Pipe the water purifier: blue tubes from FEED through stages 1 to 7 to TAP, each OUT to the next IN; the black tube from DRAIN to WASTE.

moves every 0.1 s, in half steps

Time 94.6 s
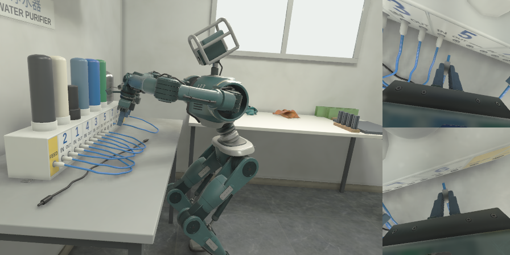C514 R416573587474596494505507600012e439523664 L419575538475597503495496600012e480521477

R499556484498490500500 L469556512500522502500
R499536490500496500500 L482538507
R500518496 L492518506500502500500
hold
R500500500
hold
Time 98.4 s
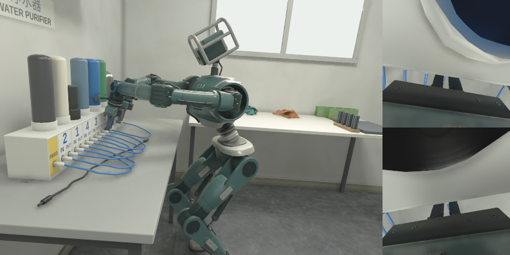C514 R406580585473596494501507600012e437527661 L406582540475597505503496600012e475528486

R464498500 L494504502
R460498500498500502500 L494506502
R458498500
hold
hold
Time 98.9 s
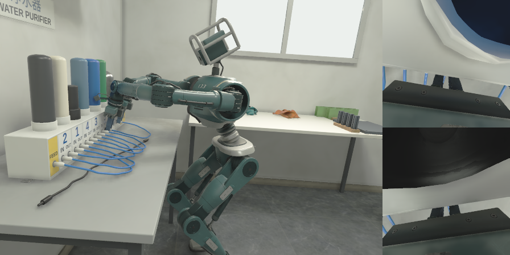C514 R406580585475597494501506600012e437526661 L406582540475597505503496600012e475528487

R484500499496502502500 L498502502
R502500500496502496500 L500500500
R504500498 L502500500
R504500498
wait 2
R502500500
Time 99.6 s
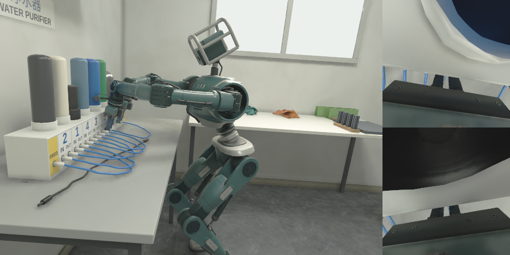C514 R406580585475597494502506600012e437526661 L406582540475597505503495600012e475527486

R500500500500500500510 L500500500500500500510
R498500500500500500508 L500500500500500500508
hold
R500500500
R502498500 L500498500
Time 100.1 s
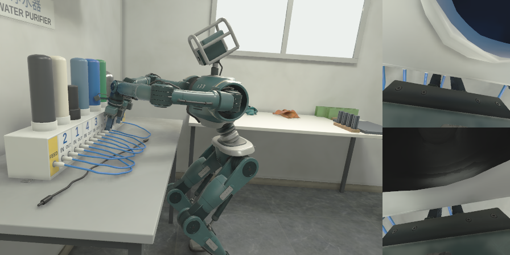C514 R406580585475597494502506600020e437526661 L406582540475597505503496600020e475527486

R504492500 L502492500
R508482502 L508482498
R518466507 L518466493
R527454516500504500500 L529454486500496500500
R534454534500512498500 L540456472500486500500
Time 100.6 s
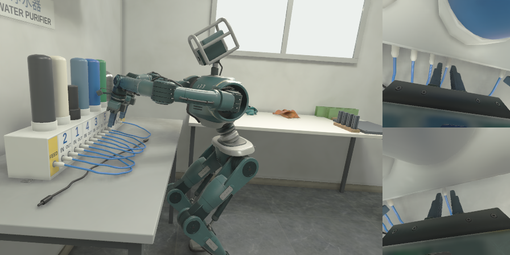C514 R409573587475597494502506600020e438524663 L410576538475597505502495600020e477524483

R535462558500522496500 L542466458500476500503e531472456
R529478582500534494500 L539484442500462498500e533476456
R524490600500542494500 L536496432500450498500
R518496605500546492500 L534506426500446498500
R514498609500550492500 L534506424498444498500
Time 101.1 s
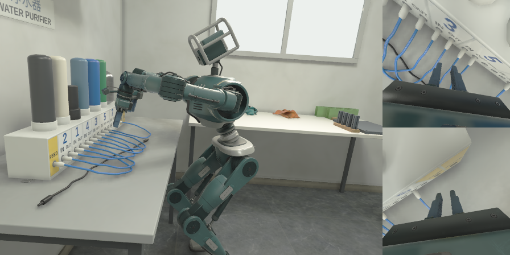C514 R417567611480598502538506592020e450524679 L421572521475597494461496592023e485519471

R506498609500550492500 L534506424498442498500
R496498606498550492500 L534506424500442498500
R480498601498550492500 L534506424500442498500
R465500596498552492500 L534506424500442498500
R451500591496552494500 L536508424500442498500
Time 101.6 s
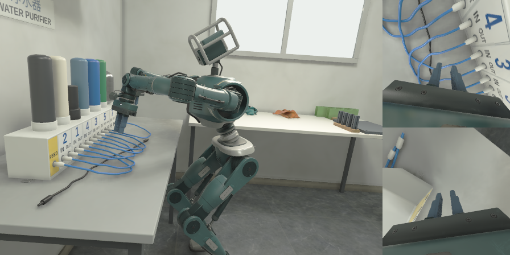C514 R413567639490599507576503565020e464529691 L430573501483597481419497559023e494519461

R439500583496552494500 L536508422500442498500
R426502564496552496500e487490489 L536506422500442498500
R411506545494554496500 L537506420500440496500
R402508525494552498500 L538506422500440496500
R397514508496548498500 L538508426500440498500
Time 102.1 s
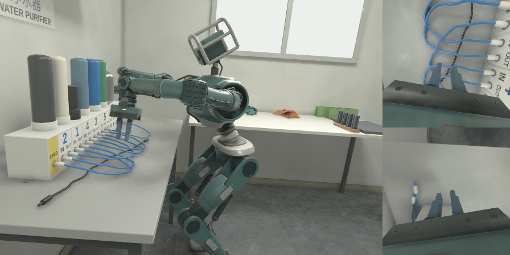C514 R391568652498600503598501522020e458527687 L440575480497597475400499509023e504520454

R398518494496542498500 L536508430500444498500
R398520488496536500500 L534506432500446498500e533502482
R409524483498528502500 L529504440500452498500e529498486
R425522482498518502500 L527502449500460498500
R445518483498512502500 L520502463500470498500
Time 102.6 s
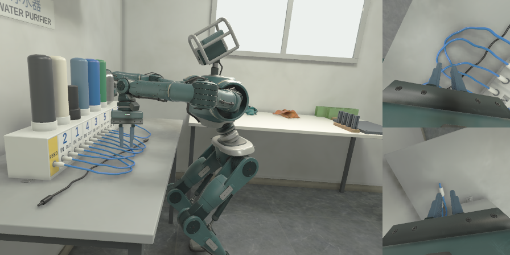C514 R368574650501600500600499495020e442526669 L449576464509597476406500465023e513521449

R463512488500506502500 L511502477500480500500
R480506493 L505502490500492500500
R494502496 L502500496
hold
hold
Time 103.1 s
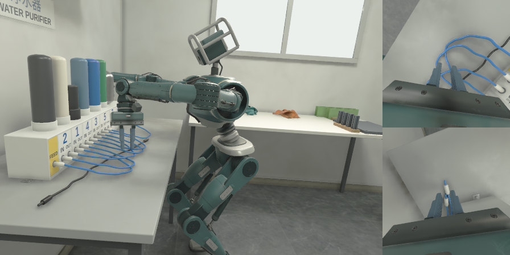C514 R365575649500600500600500493020e438527663 L450576462510597477408500460023e514521448

R500516498484500501500
R500534496470500500500
R500548498464500502500
R500548494466500502500
R500542494480500501500
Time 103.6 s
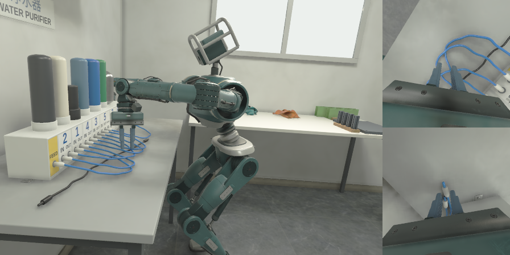C514 R365585648499597475600500493020e440532667 L450576462510597476408500460023e514521448

R500532492
R500526492
R500520496
R500512498
hold
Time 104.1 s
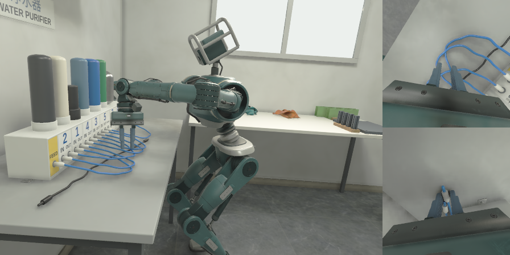C514 R365589647498597474600500493020e441535667 L450576462510597476408500460023e514521448

hold
R500504498500500500480
hold
hold
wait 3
R502496502
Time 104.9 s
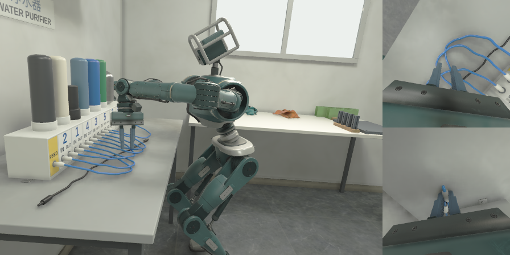C514 R365589646498597474600501493012e441535668 L450576462510597477408500460023e514521448

R502488508500502500500
R505474518502510502500
R510464529508520502500
R522460539512534503500
R533462546514548503500
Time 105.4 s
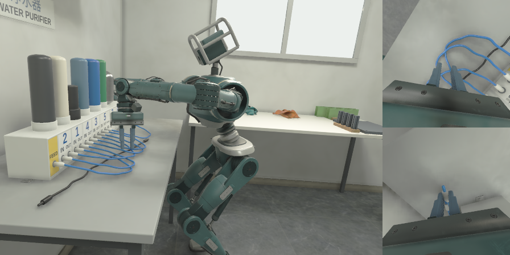C514 R367583651494597478598502483012e445532674 L450576462510597477408500460023e514521448

R549466549516556503500
R564470544516562503500
R576474530514562501500
R589476519512560499500
R600478506510558497500
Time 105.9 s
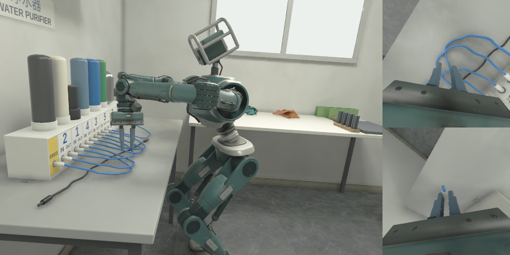C514 R385575662486599499573510432012e462531690 L450576462510597477408500460023e514521448

R605480494508556494500
R607480480508556494500
R602482468506554494500
R593484449506552494500
R584484433504550494500
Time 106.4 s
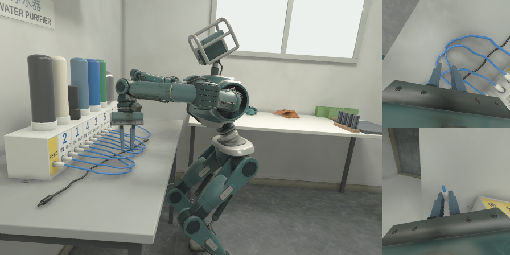C514 R412570655492599512532513406012e472531696 L450576462510597476408500460023e514521448

R577484420504550496500
R575486412502550496500
R569488408502548496500e452480469
R565490406502544496500e442474459
R560492401502538496500e435476450
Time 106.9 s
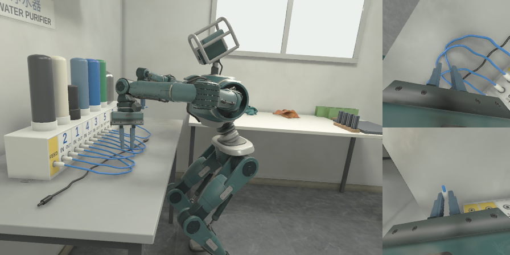C514 R431566633501599516489516402012e462528690 L450576462510597476408500460023e514521448

R556496399502534496500e431476442
R552496395502532498500
R550498395502532498500
R550498395500530498500
R548498397500530498500
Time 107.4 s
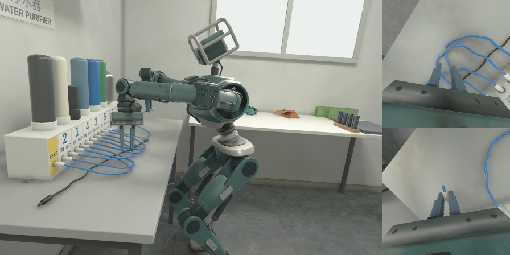C514 R445566605508598517462519410012e443521670 L450576462510597476408500460023e514521448

R548500397500530500500e450472399
R548502397500528500500e458472393
R548504397500526500500e466476392
R548508397500524498500e474482388
R548512397500520498500
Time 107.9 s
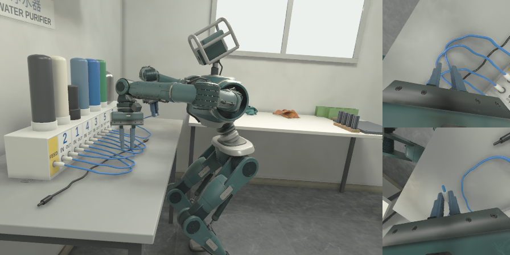C514 R458566578512598516441521422012e432515641 L450576462510597476408500460023e514521448

R548514399500518498500
R546516398500518498500
R546518396500518498500
R546520398500516498500
R544522400500516498500
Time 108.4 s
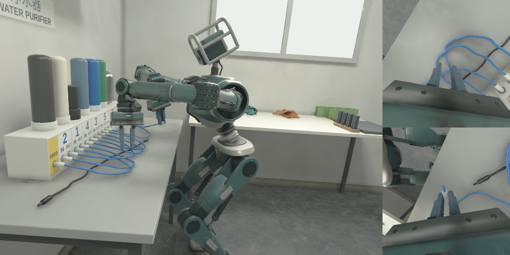C514 R470571550517597516430523433012e433514611 L450576462510597476408500460023e514521448

R542530402500514498500
R537540406502512498500
R531548418502510496500
R524552433500508496500
R515548453
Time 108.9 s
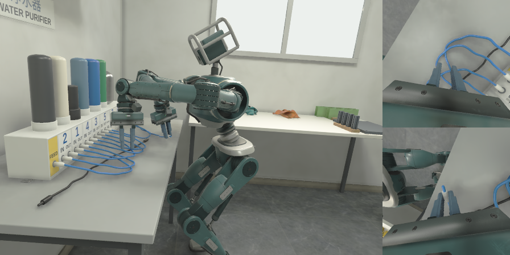C514 R480581528522596516424527441012e440520588 L450576462510597476408500460023e514521448

R510542470500502500500
R505528486
R500518494500500500512
R498508498
hold
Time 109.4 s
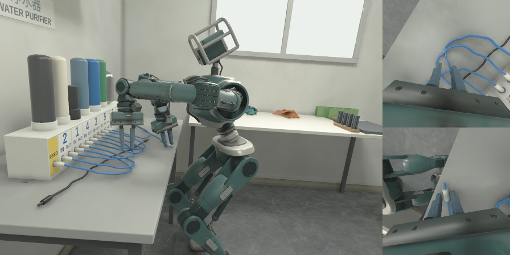C514 R481588523522596516424527442024e442524584 L450576462510597476408500460023e514521448

hold
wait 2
R498490500
R496478498
R492464502500496500500
R486454507498488500500
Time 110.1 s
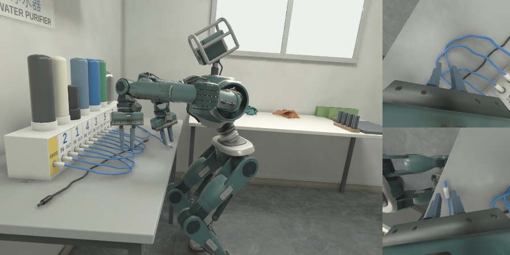C514 R480584523522596516424527441024e442522584 L450576462510597477408500460023e514521448

R479456525496474500500
R476462543496460500500
R469470558494448500500
R464474568494440498500
R462478572494436498500 L502500504
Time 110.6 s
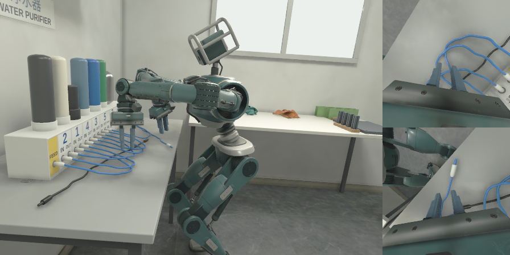C514 R473574535516597518452524415024e437518595 L450576462510597477408500460023e514521448

R460478572494436498500 L504500508
R460482570494438496500 L507500514500498500500
R458482570496436494500 L511502521
R458484572496436494500 L516502531500498500500
R458486572496436494500e488498577 L522502543500496500500
